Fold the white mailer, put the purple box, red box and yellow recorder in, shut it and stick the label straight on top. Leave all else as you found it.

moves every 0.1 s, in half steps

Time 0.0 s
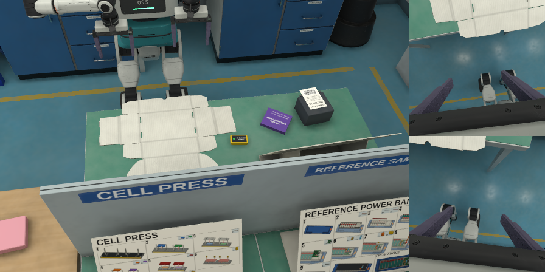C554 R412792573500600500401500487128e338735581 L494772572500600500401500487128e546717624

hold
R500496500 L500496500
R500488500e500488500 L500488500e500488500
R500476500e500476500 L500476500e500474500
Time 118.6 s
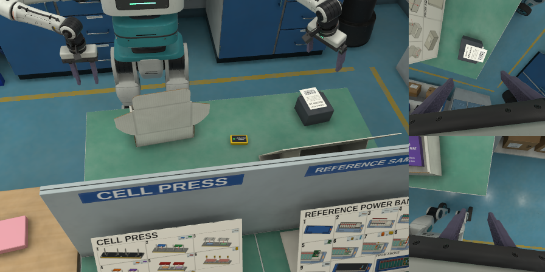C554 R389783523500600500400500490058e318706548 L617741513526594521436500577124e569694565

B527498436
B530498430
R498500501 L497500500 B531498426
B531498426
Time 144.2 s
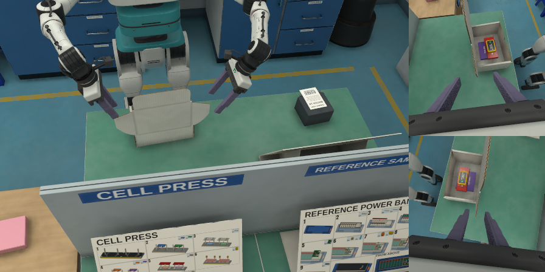C554 R429759465530595507523500403040e375705526 L516767485448585488477500597086e555716568

hold
hold
hold
R506516498503500500500 L492514496503500500460
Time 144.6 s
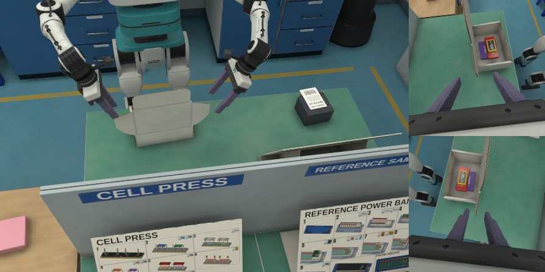C554 R429759465530595507522500403040e375705526 L517767485449585488477500597086e555716569

R512532498506500501500 L484528493506500501460
R516542497507500502500 L480538491507500502460
R516542497507500502500 L480538491506500501460
R517540499506500501500 L481536492506500501477
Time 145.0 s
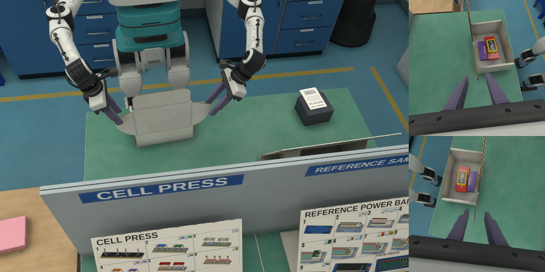C554 R433767464529595512522505403040e382709525 L512775483448585492477495597046e550719564

R513534500504500502500 L484530493506500501500
R507520499 L489518496
hold
hold
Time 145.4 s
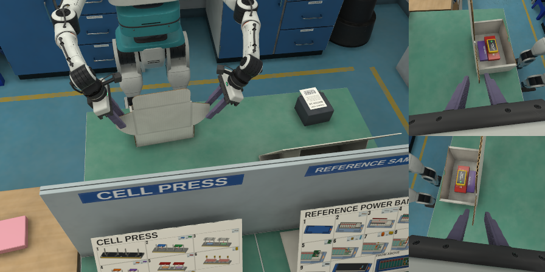C554 R434771464529595513522507403040e386712524 L510779483447585494477493597040e546721562

hold
hold
R500500500502500499500
hold
hold
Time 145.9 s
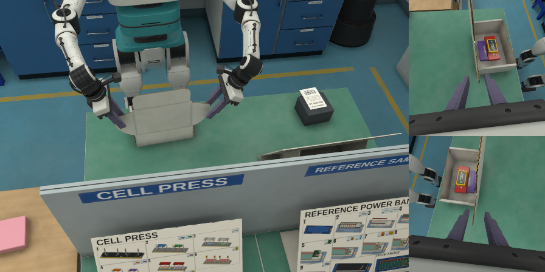C554 R434771464529595514522507403040e386712524 L510779483447585494477493597040e546721562

R500500500500500500460 L500500500500500500460
hold
hold
hold
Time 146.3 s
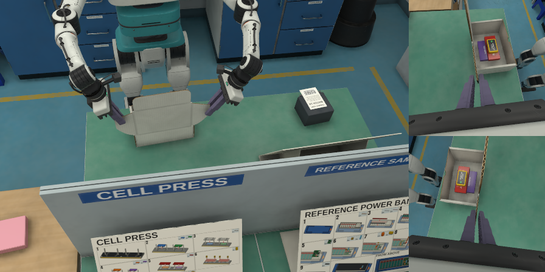C554 R434771464529595514522507403002e386712524 L510779483447585494477493597003e546721562

hold
hold
R500500500498502501500 L500500500500496500500
R498500504498516501500e458488503 L498500507499484498500e536492522
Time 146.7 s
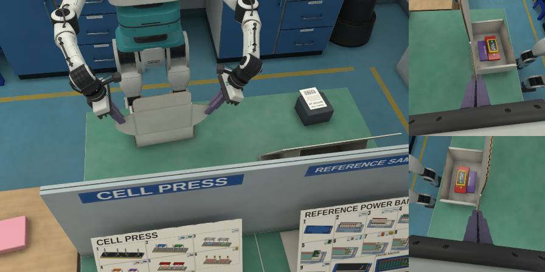C554 R434771464529595513520507402001e386712524 L510778483448585492475493597002e547721563

R499500511498530501500 L496500514500468497500
R499498518497544503500 L490500523499454496500
R500498523498556504500 L488500527499446496500
R503498526500560503500 L483500529500442497500
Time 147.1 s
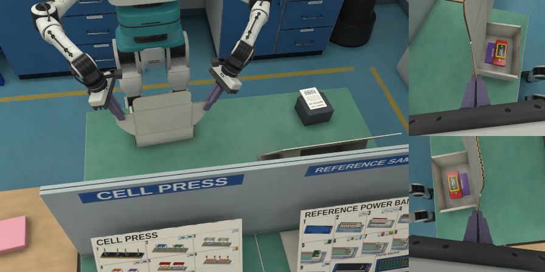C554 R434771468530595500485504401001e369709527 L508778488456586473442496581002e562719575

R506500526500562503500e450478517 L478500528500438497500e530466540
R507500525500564503500e464470516 L474500526500436497500e516460526
R510500525500566503500 L472502523500436497500e501466504
R513500523500566503500 L469502519502438499500e487474487
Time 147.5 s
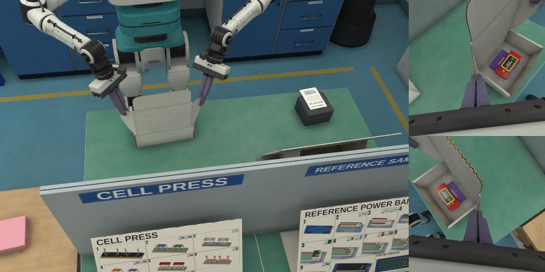C554 R436771473525595483440501420001e360703530 L503778493476586454411499545002e566711581

R515500522501566502500 L467502516502436499500e476496470
R518500519500568500500 L466504512500432497500
R519500518500570500500 L465502508499432498500
R518500513500564500500 L467502503499438498500
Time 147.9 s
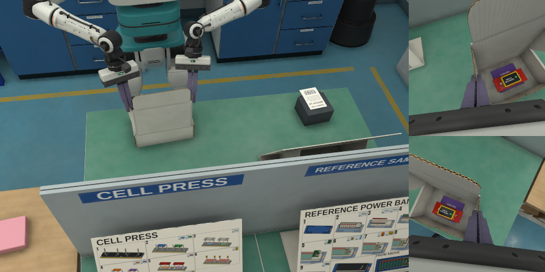C554 R439771477512595472409500459001e364698530 L495778495502585448400500496002e558710572

R516500510499552498500 L473504501497448500500
R512502511495536497500 L481506502492464499500
R505506516486522496500e499484506 L488510507486480498500e474502480
R497512525475512494500 L494518515475490494500
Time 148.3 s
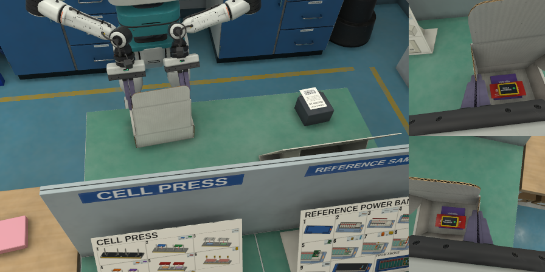C554 R441772480507592461402500482001e368694530 L492780496517580442404500472002e548710564

R492518532465504492500 L495526522465496492500
R489528537456500489500 L497534525457500488500
R488534540451500490500 L496540524452500488500
R490538539451502490500 L498542522452498488500
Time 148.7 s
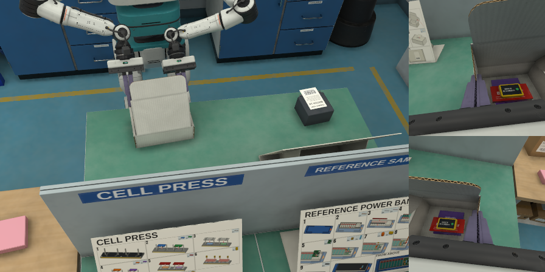C554 R439778489514572432402501482002e362696531 L490786501522553418404498473002e546720562

R494538531456502489500 L498540520456498489500e453568479
R498532522464500490500 L498534514463498492500e453558483
R500524516474500493500e519556485 L499526508472498494500
R500516510483500495500e505550493 L499518506483498495500e482540499
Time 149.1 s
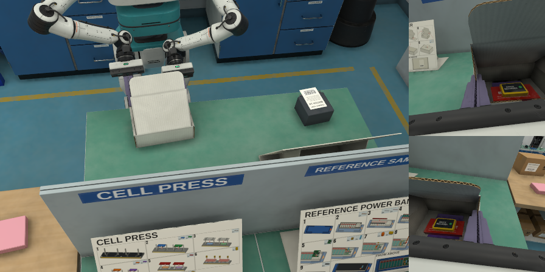C554 R438785493518551416402503481001e366710527 L490793503525529408404497473002e537732559

R499510506492500496500e496536498 L498512504490500498500e494532505
Re496514501
R500500500500500500500
hold
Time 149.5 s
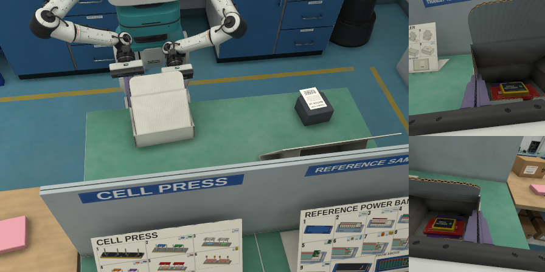C554 R438785494518548414402504481001e366715527 L490793504525526407404497473002e536736559

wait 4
R502498499
hold
hold
R500500500500500500540
R500500500500500500540
R500500500500500500540
R500500500502500499540
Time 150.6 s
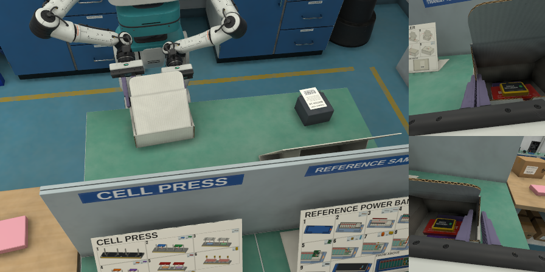C554 R438785494518548414402504481031e366715527 L490793504525526407404497473002e536736559

R500500500502500499540 L501504502500500500500
R500500500500500500528
hold
L500502500
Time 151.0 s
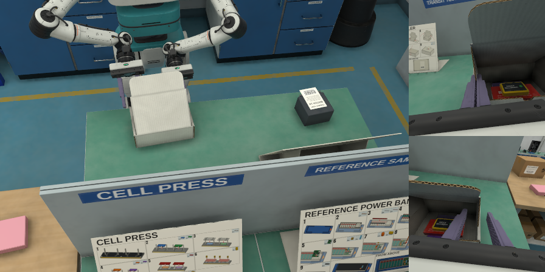C554 R438785494519548414402504481062e366714527 L490793504525525407404497473002e536737559

hold
hold
hold
R497494512505498503500
R492482532513496507500
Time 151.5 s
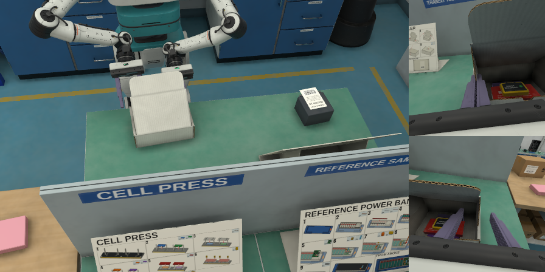C554 R438785495518550415402503481069e365714527 L490793504525525407404497473002e536737559

R483476537517496509500
R473478530520496509500
R452484513525496508500e429452536
R428492494530498509500e401450556
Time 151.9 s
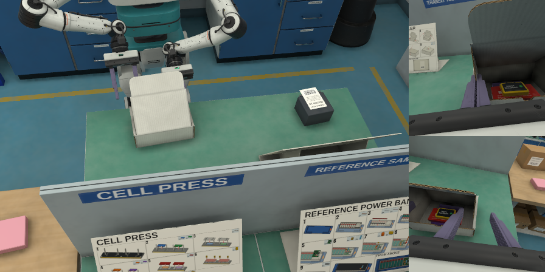C554 R432780501517563425403500478069e355705532 L490793504525525407404497473002e536737559

R430492487528492513500e406460562
R456486489521480519500e432480549
R478478492514466530500e462482533
R488472494510452541500
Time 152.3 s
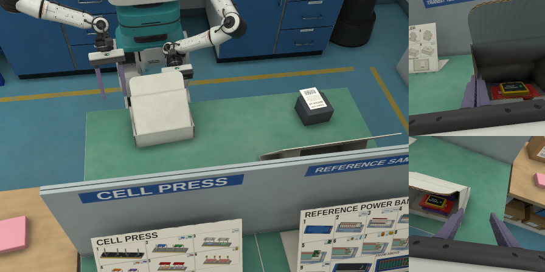C554 R421777499516577439408490463069e340699543 L490793504525525407404497473002e536737559

R493468495509442547500
R496466495509438549500
R506462488512434547500
R520458477514432543500
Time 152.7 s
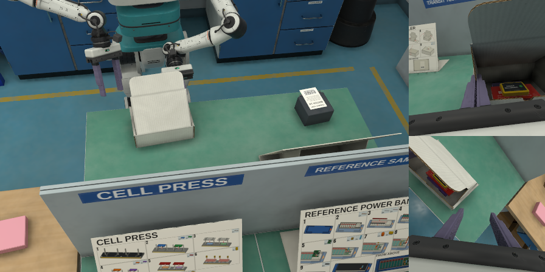C554 R421769497513586451442467426069e342689545 L490793504525525407404497473002e536737559

R531454468517432537500
R538452462519430536500
R541454462518432532500
R541458465517438527500e576484470
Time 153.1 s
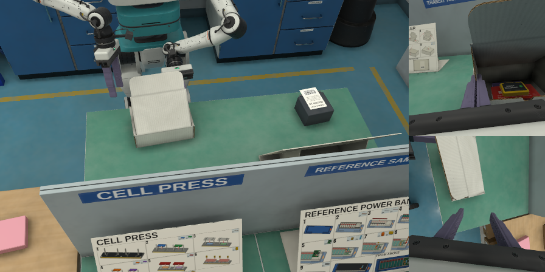C554 R427760490510594467489469406069e354684540 L490793504525525407404497473002e536737559

R551468480513454520500
R570482501507472512500
R585496516502486506500
R597504525e582492488
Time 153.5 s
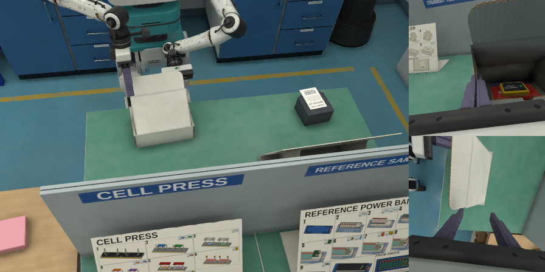C554 R443754488505598479521478405069e372682535 L490793504525525407404497473002e536737559

R583512531e569492493
R555520533e542496497
R525524531
R506520526
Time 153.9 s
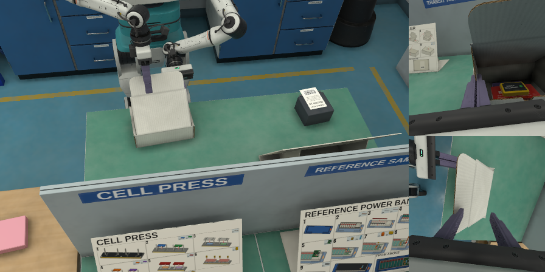C554 R456758495505597478522478405069e382681534 L490793504525525407404497473002e536737559

R496522521
R495530522
R495540519
R496548514
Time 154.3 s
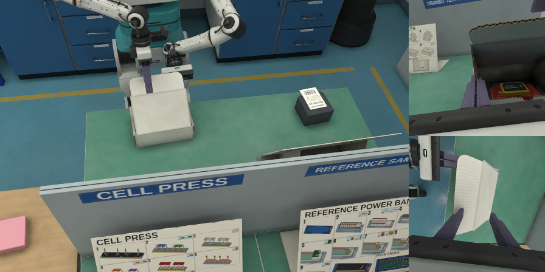C554 R455764499506597478521477405069e380682533 L490794504525524406404497474002e536737559

R499550506
R500548497e508516491
R501544489
R503538482
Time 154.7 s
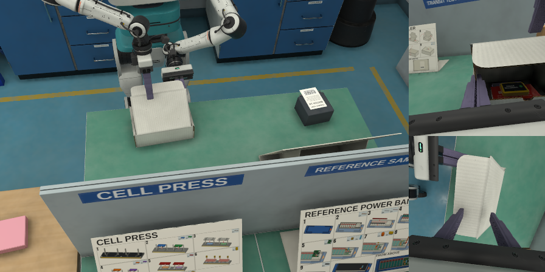C554 R455773500506598479521478405069e382685531 L490794504525525406404497473002e536737559

R505534478
R506528475
R504526476494500499500
R505526481486500498500
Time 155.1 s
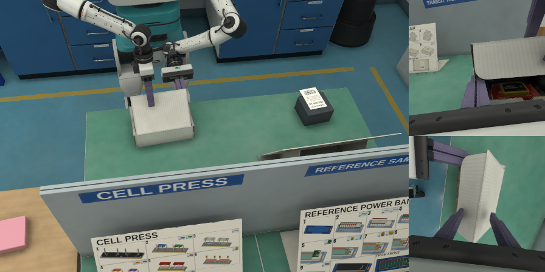C554 R456778495505597478522477405069e384689530 L490793504525525406404497473002e536737559

R503520488485500497500
R501510494
hold
hold
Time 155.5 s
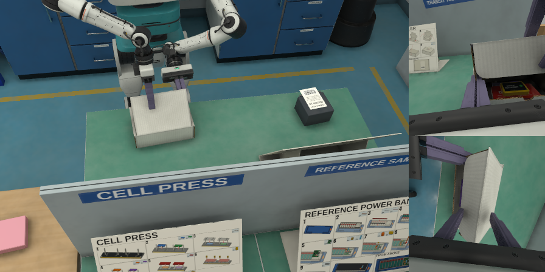C554 R456781494507596472521471407069e384689530 L490793504526525407404497473002e536737559

hold
R500500497500500500476 L500502500501500502522
hold
hold
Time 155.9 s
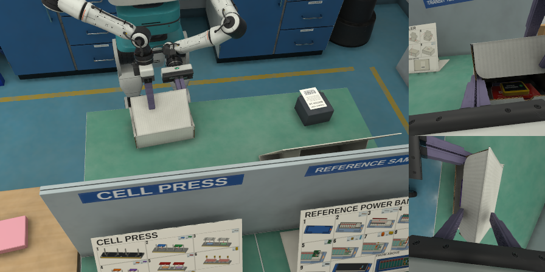C554 R456781494507596472521472407069e384689530 L490793504526526407404497473008e536737559

R500502497
L500500500
hold
R500502500500500500500 L499498506500502500500
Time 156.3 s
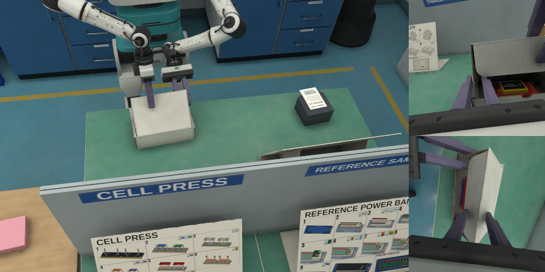C554 R456781494507596472522471407047e384689530 L490794504525526407404497473024e536737559

R499502493 L495494519500502497500e508512507
R498502488500498500500 L492488535502502496500e513524513
R500504490 L493486542502504496500e517526517
R499504496 L504486540503504497500e528520522
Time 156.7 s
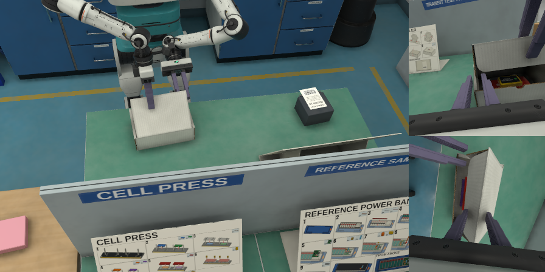C554 R456780492507596472522471407046e383690529 L488791512523527407403500476024e539740562

L535490531510502500500e557510539
R499506498 L558492515518500503500e580484549
R498510501492500499500 L559484494528500506500e578448543
R498518507483500495500e501484507 L548478477537500508500e570428539
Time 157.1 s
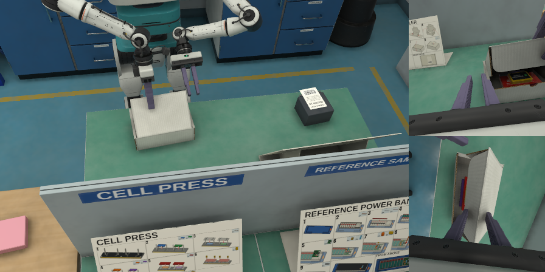C554 R456781493508595469522468408046e383689530 L498789514522540411403501476024e553736570

R498522510478500495500 L541472467550498511500e566434544
R496524511476502496500 L537468463557498513500e553454544
R496526511475500494500 L527470470548500512500e533460528
R496528511475500494500e504520492 L517476479534502511500e514466512
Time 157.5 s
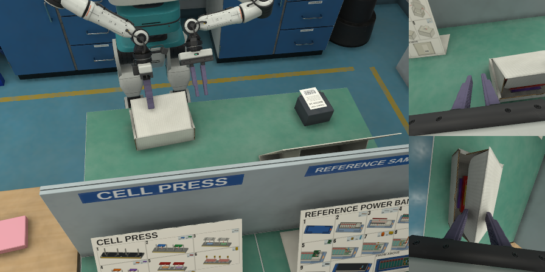C554 R456786495512586450520449416046e385686531 L506782506517573434403501476024e564725578

R498526510477500493500e500538484 L507488489518500506500
R498524507478500495500e503538485 L505498496507500502500
R497522505481500495500e512530490
R498520504485502497500
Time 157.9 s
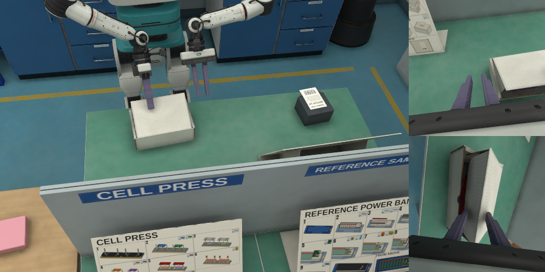C554 R455791497516576437518435426047e386693528 L507781506515577438403500476024e565722579

R500512503490502498500
R500504500497500500500
R500502500
hold
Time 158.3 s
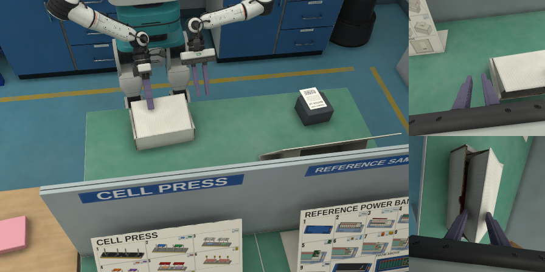C554 R455792497516574435517433428047e387695527 L507781506516577438403500476024e565722579

R499502498504500502513
R497504497523500507500
R496504495543498512500
R497502500554498513500
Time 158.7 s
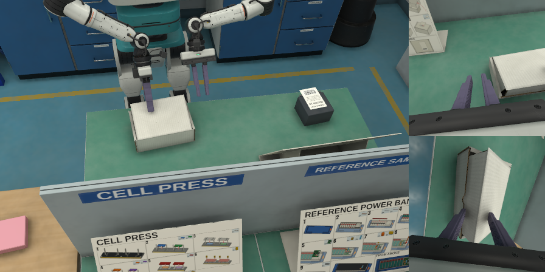C554 R454792497511587452522451416060e385692528 L507781506516577438403500476024e565722579

R499502506558500512500
R499506511556500512500
R499510511551500513500
R499516511546500512500
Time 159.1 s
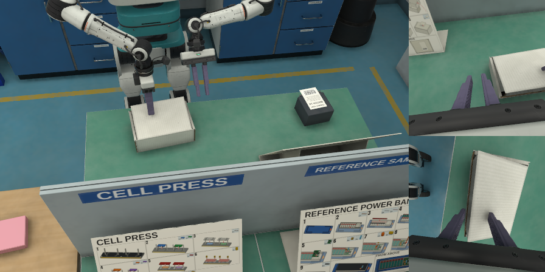C554 R454793498502599490524489403060e386696527 L507781506516577438403500476024e565722579

R499518508540498509500
R499518506533498507500
R500518503526500507500
R500516503515500506500
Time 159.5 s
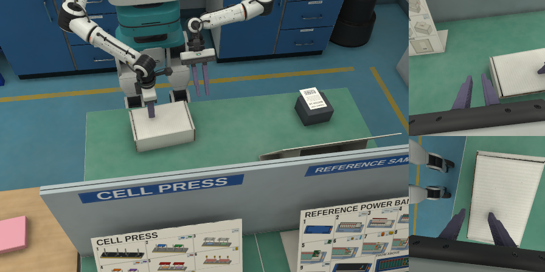C554 R454796499497599513524513404059e393706525 L507781506516577438403500476024e565722579

R500516503 L500500500
R500510503500500500500
R500502503
R500478503e500480503
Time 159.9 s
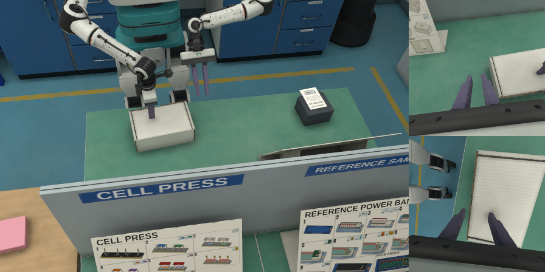C554 R454797499497599513524514404060e393708525 L507781506516577438403500476024e565722579

R498450501
R499436498
R500442500
R500466500
